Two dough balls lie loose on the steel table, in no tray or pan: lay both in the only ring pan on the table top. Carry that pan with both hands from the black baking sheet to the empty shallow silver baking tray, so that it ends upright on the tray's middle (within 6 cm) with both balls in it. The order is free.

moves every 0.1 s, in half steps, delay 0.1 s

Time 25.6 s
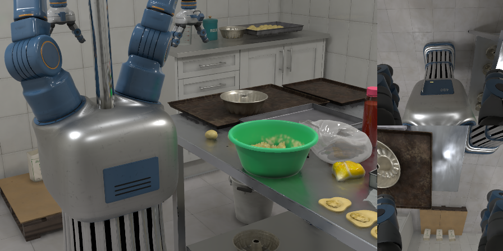C519 R499573726500600500415500448115t500428616i515570617m485570617e496487655 L385567696500600500585500552115t500572616i515429617m485429617e388489622

hold
R500502500 L500502500
R500510500e500512500 L500510500e500512500
R502522499e500524500 L500522500e500524500
R502534499e500534500 L500532500e499534498
R500542500e500540500 L500542500e500538500
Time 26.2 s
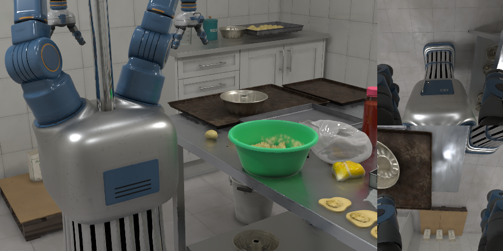C519 R499577726500600500415500448115t500428616i515570617m485570617e496492656 L385570696500600500585500552115t500572616i515429617m485429617e388494622

R499550498e499542503 L501550497e501542502
R499548498e499542503 L502548499e501542502
R500542500e500542500 L500542500e500540500
R500538500e502540499 L499538498e500540500
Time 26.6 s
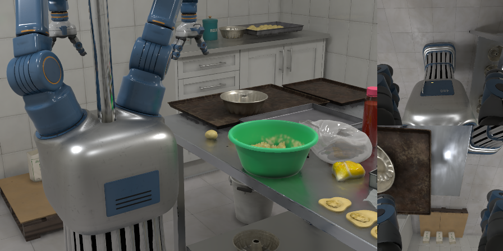C519 R499586726500600500414500448115t500428616i515570617m485570617e496499656 L385580696500600500585500552115t500572616i515429617m485429617e388501623

R500538500e500540500 L499538498e500540500
R502540499e500540500 L502540499e500540500
R500538500e500540500 L502538499e500540500
R502538499e500540500 L500538500e500540500
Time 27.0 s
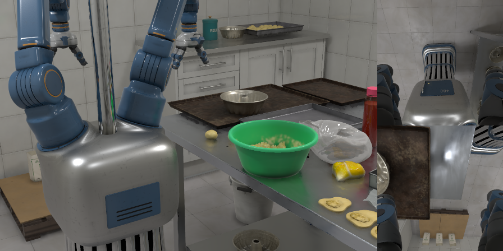C519 R499595726500600500415500448115t500428616i515570617m485570617e496508656 L385589696500600500585500552115t500572616i515429617m485429617e388510623

R499540498e500540500 L500540500e500540500
R499538498e499540498 L500538500e500540500
R500540500e500540500 L500540500e500540500
R500538500e500540500 L500540500e500540500
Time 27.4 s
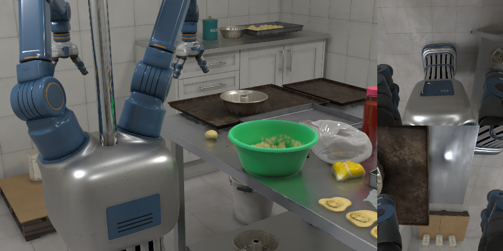C519 R499605726500600500415500448115t500428616i515570617m485570617e496519656 L385599696500600500585500552115t500572616i515429617m485429617e388521623

R502540499e500540500 L499540498e500540500
R502538499e500540500 L499538498e499540498
R500538500e500540500 L502536499e499540498
R500536500e500540500 L502536499e500540500
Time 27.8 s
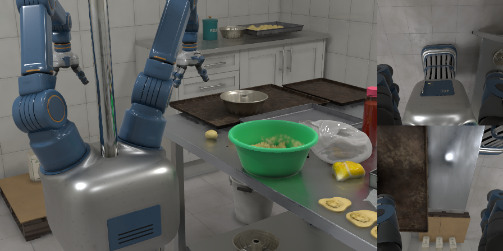C519 R499613726500600500414500448115t500428616i515570617m485570617e496526656 L385607696500600500585500552115t500572616i515429617m485429617e388528623

R500532500e501538497 L500532500e501540497
R500524500e500534496 L500524500e501534497
R501512497e501520497 L500512500e501520497
hold
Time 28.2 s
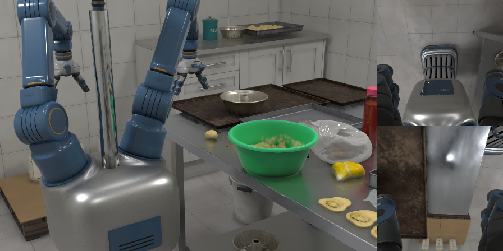C519 R499620726500600500415500448115t500428616i515570617m485570617e496534656 L385614696500600500585500552115t500572616i515429617m485429617e388536622

hold
R498502501
hold
hold
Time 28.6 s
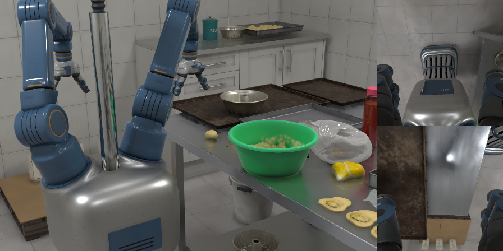C519 R499621726500600500414500448115t500428616i515570617m485570617e496535655 L385614696500600500585500552115t500572616i515429617m485429617e388537622

R515504509504500495500t500504500i500495500m500495500
R533506522507500488500t500511500i500489500m500489500
R550510534511498484500t500511500i500489500m500489500
R564514544513498480500t500510499i500490499m500490499
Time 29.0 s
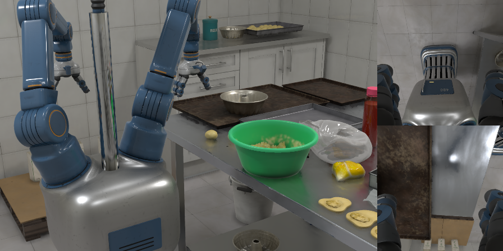C519 R503621728504600503415505448110t500433617i515565618m485565618e496536657 L385614696500600500585500552115t500572616i515429617m485429617e388537622

R574516548515500476500t500510499i500490499m500490499
R576516551516500473500t500511500i500489500m500489500
R576514551516498473500t500511500i500488500m500488500
R571514547515498476500t500512500i500488500m500488500
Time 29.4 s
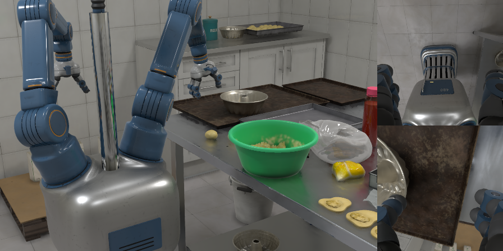C519 R520625740524596515419528449081t500447616i515551617m485551617e497540664 L385614696500600500585500552115t500572616i515429617m485429617e388537622

R557512537512498482500t500511500i500488500m500488500
R538508526509498487500t500511500i500488500m500488500
R520502513505500492500t500512500i500488500m500488500
Rt500512500i500488500m500488500
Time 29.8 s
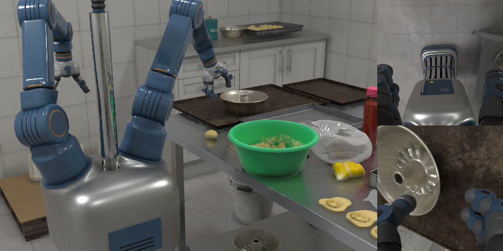C519 R531628748535591522423541451055t500460616i515538618m485538618e497542669 L385614696500600500585500552115t500572616i515429617m485429617e388537622

R500500500502500499500t500503499i500498499m500498499
Rt500509497i500492498m500492498
Rt500505500i500495500m500495500
Rt500506498i500495499m500495499
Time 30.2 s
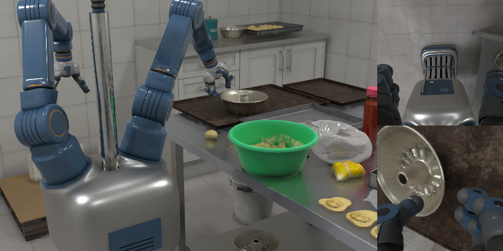C519 R531627748535591523424542451041t500468615i515531617m485531617e497542668 L385614696500600500585500552115t500572616i515429617m485429617e388537622

Rt500500501i500499501m500499501
R500502500t500502499i500498499m500498499
R507518503t500500501i500500501m500500501
R514538507t500503499i500497499m500497499
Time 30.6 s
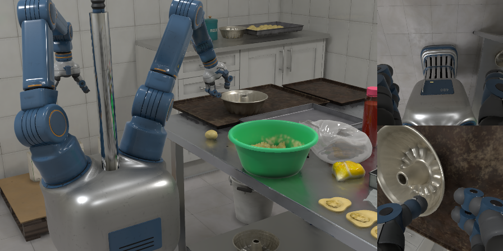C519 R531629748535591523424542451032t500473615i515526617m485526617e497543669 L385614696500600500585500552115t500572616i515429617m485429617e388537622

R522554512t500507498i500494498m500494498
R523558514t500501500i500499500m500499500
R518550510t500505499i500495499m500496499
R513538506t500501502i500498501m500498501
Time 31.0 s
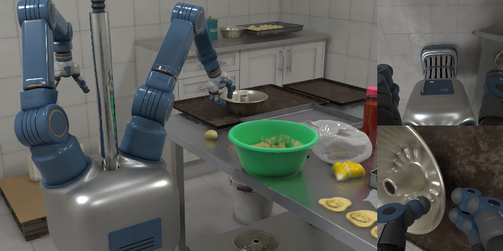C519 R535640751535591523424542451025t500476614i515524616m485524616e499548675 L385614696500600500585500552115t500572616i515429617m485429617e388537622

R509520503i500497501
Rt500502501i500497501m500497501
Rt500504501i500496501m500496501
Rt500504500i500495500m500496500
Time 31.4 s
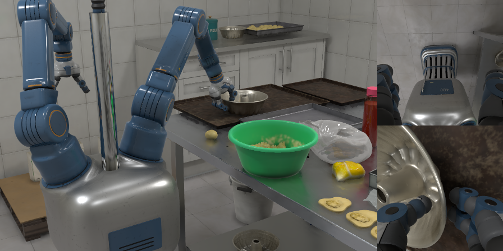C519 R537644752535591523424542451019t500479616i515520617m485520617e499551678 L385614696500600500585500552115t500572616i515429617m485429617e388537622

Rt500505500i500495500m500495500
Rt500505500i500494500m500495500
Rt500505500i500494502m500495500
R500498500t500505500i500493502m500493502
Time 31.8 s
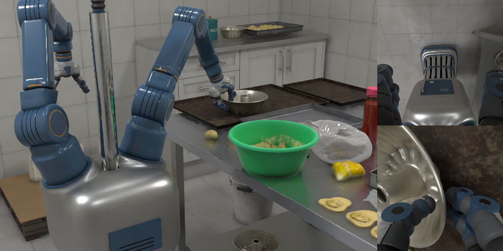C519 R537644752535591523424542451010t500483616i515515618m485516618e499550678 L385614696500600500585500552115t500572616i515429617m485429617e388537622

R500492500t500505500i500492500m500493502
R498486497t500505500m500492500
R487488484t500505500i500498500
R476496470t500505496i500495497m500494496
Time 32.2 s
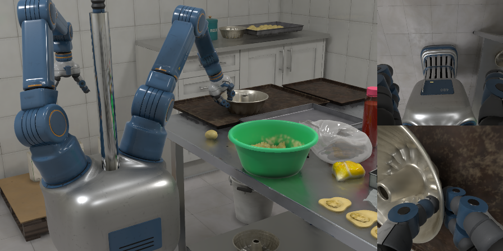C519 R536642751536591523424542451000t500488617i515510620m485510620e499550677 L385614696500600500585500552115t500572616i515429617m485429617e388537622

R467498457t500512491i500488493m500489493
R463498450t500517485i500482488m500483488
R465498453i500484489m500484489
R472500463t500516487i499483490m500484491
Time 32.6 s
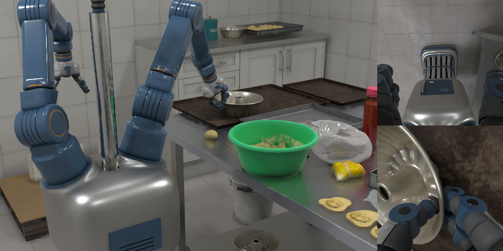C519 R529642742535591523424542451000t500490615i516508619m484508619e497544671 L385614696500600500585500552115t500572616i515429617m485429617e388537622

R484506479
R496512493t500512491i499487493m500488494
Rt500505497i500496498m500496498
Rt500500499i500502499m500502498
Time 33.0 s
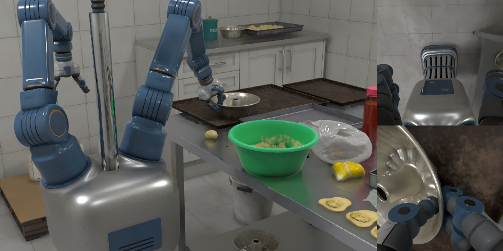C519 R526642738535591523424542451000t500489615i516507619m484507619e496542668 L385614696500600500585500552115t500572616i515429617m485429617e388537622

Rt500500499i500500495m500502496
Rt500499499i500505498m500505498
Rt500499499i500505498m500504498
Rt500494500i500509500m500508500
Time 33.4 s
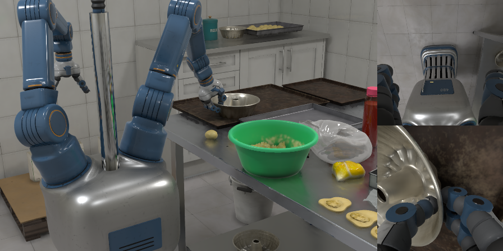C519 R526643738535591523424542451001t500487615i516510617m484511616e496542669 L385614696500600500585500552115t500572616i515429617m485429617e388537622

Rt500486501i499514501m500513501
Ri499513501m500513501
hold
hold
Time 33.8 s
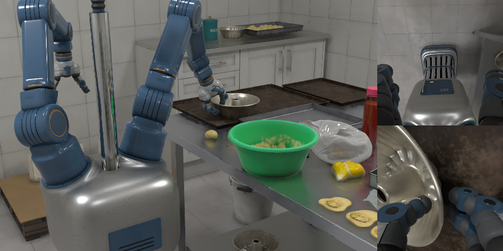C519 R526643738535591523424542451025t500475616i515522617m484522617e496542669 L385614696500600500585500552115t500572616i515429617m485429617e388537622

hold
Ri500502500
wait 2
R492482495
R486460490500502500500
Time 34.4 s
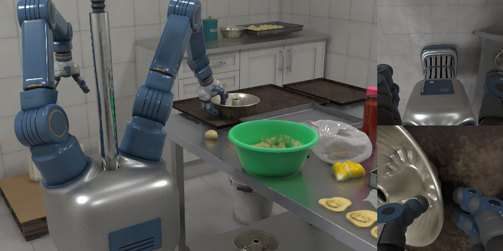C519 R526643738535591523424542451030t500473616i515525617m484525617e496542669 L385614696500600500585500552115t500572616i515429617m485429617e388537622

R481446474501510502500
R478446459502522506500t500497500i500503500m500503500
R484464441503540515500t500491500i500509500m500509500
R490488425503558519500t500486500i500514500m500514500
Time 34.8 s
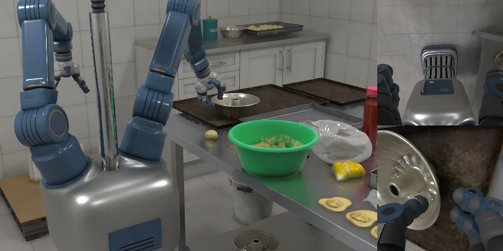C519 R522633732536591521419541458031t500473616i515526617m484526617e496537660 L385614696500600500585500552115t500572616i515429617m485429617e388537622

R495502415504568521500
R495508411504568521500
R495510415502568522500
R495512422502568522500
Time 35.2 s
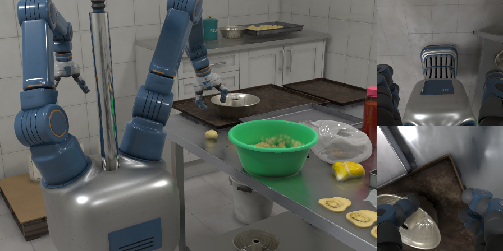C519 R520633712526596507404526509056t500460616i515539617m484538617e497533647 L385614696500600500585500552115t500572616i515429617m485429617e388537622

R495516425502568522500
R495518422504568521500
R496518419504566521500
R495518422504564521500
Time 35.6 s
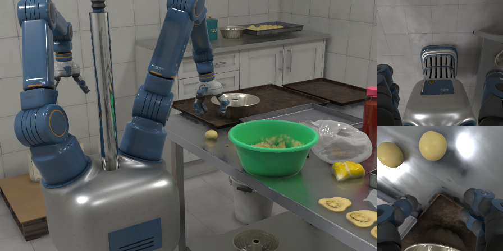C519 R519636697513599500415511552058t500459616i515540617m484539617e498531640 L385614696500600500585500552115t500572616i515429617m485429617e388537622

R496514438504552517500
R497510459502534511500
R499504479499518506500
R500500493
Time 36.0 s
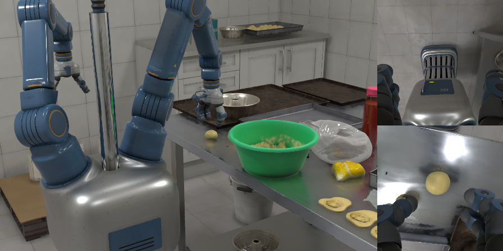C519 R519639684501600501441500581058t500459616i515540617m484539617e498530632 L385614696500600500585500552115t500572616i515429617m485429617e388537622

hold
hold
R500516500
R497534499
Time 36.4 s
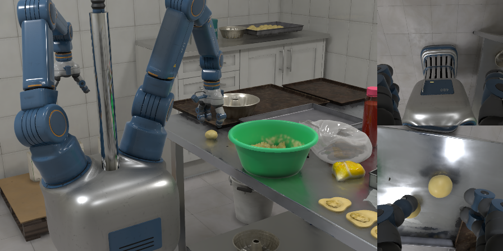C519 R519639683500600500443500582058t500459616i515540617m484539617e498530632 L385614696500600500585500552115t500572616i515429617m485429617e388537622

R496546498
R496548498t500503500i500497500m500498500
R499542498t500508500i500492500m500492500
R500534500t500504500i500498500m500498500
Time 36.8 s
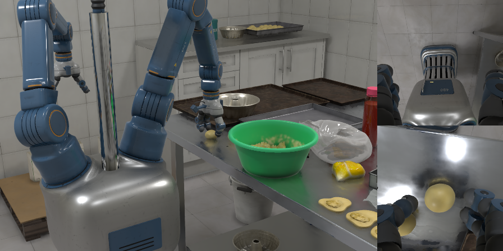C519 R518649683500600500443500582056t500460616i515539617m484539617e499532641 L385614696500600500585500552115t500572616i515429617m485429617e388537622

R500520500t500508498i500494499m500493499
Rt500504500i500496500m500497500
Rt500504500i500496500m500496500
Rt500503501i500496501m500496501
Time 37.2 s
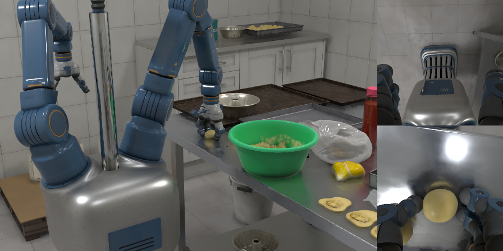C519 R518653683500600500443500582044t500467615i515533617m484533617e499533646 L385614696500600500585500552115t500572616i515429617m485429617e388537622

Rt500501500i500499500m500499500
Rt500509497i500493498m500493498
Rt500517493i500487495m500487495
R500498500
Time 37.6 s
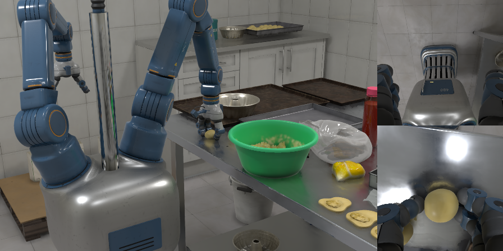C519 R518653683500600500443500582031t500474614i515527616m484527616e499533646 L385614696500600500585500552115t500572616i515429617m485429617e388537622

R500484500t500508497i500493498m500493498
R500468500t500502500i500497500m501498500
R503456505t500499502i500499501m501500501
R504448509t500498502i499500501m501501501
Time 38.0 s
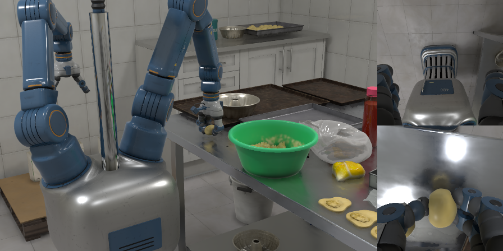C519 R518648683500600500443500582023t500478612i516524615m484523615e499532642 L385614696500600500585500552115t500572616i515429617m485429617e388537622

R503452512t500498502i499500501m500501501
R505464511t500498501i499500501m500501501
R504482507
Rt500499501
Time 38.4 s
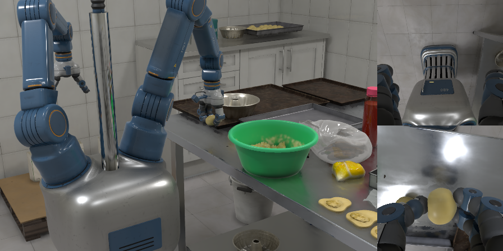C519 R519639685500600500443500582028t500475615i515526617m484525617e498531635 L385614696500600500585500552115t500572616i515429617m485429617e388537622

Ri500500499
R500498500i500500499
R500496504501500502500
R506488520502506506500i500500501m500500501
R510476538502512511500
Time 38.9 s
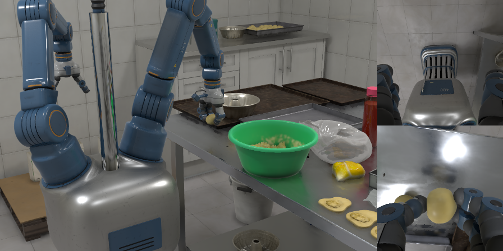C519 R519638687498600500445499583030t500474616i515526617m484526617e498531635 L385614696500600500585500552115t500572616i515429617m485429617e388537622

R516464566503516515500
R521460584503522519500i500499500
R523466592502526522500
R523474592503526524500
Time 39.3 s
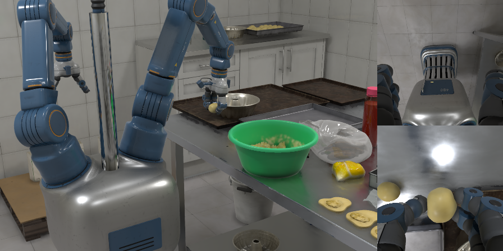C519 R523631702487599503457491590030t500474616i515527618m484526618e499532643 L385614696500600500585500552115t500572616i515429617m485429617e388537622

R524480596505526526500
R525486602505528526500
R528494606503528524500
R528500606503528524500
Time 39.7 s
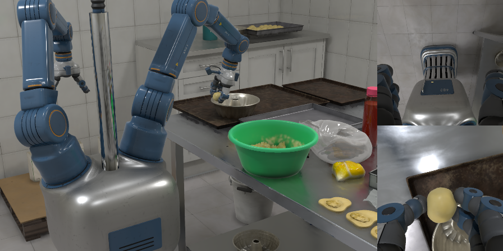C519 R528627724469595510479483596030t500474616i515527618m484526618e501540662 L385614696500600500585500552115t500572616i515429617m485429617e388537622

R527506604506528525500
R526508600505526523500
R521508581505520518500
R515506557504516514500
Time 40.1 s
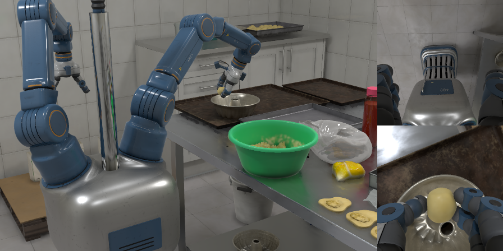C519 R534628746456588519501479598030t500474616i515526618m484526618e507557680 L385614696500600500585500552115t500572616i515429617m485429617e388537622

R508502531
hold
hold
hold
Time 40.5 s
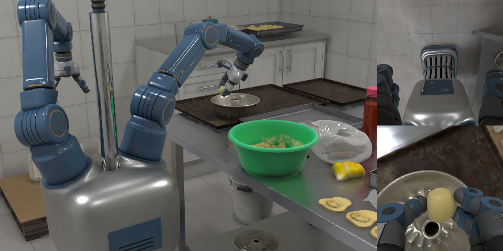C519 R535629752453585523507478597030t500474616i515526618m484526618e510565684 L385614696500600500585500552115t500572616i515429617m485429617e388537622

hold
R500514500
R499532498
R497552499
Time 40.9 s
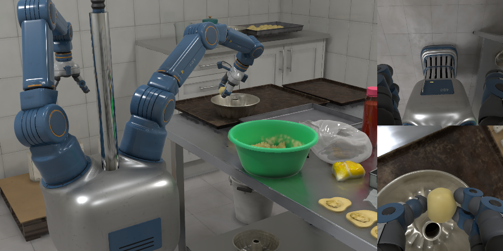C519 R535633751453585523507478597030t500474616i515526618m484526618e510565685 L385614696500600500585500552115t500572616i515429617m485429617e388537622

R498562501
R498556501
R497544499
R499534498
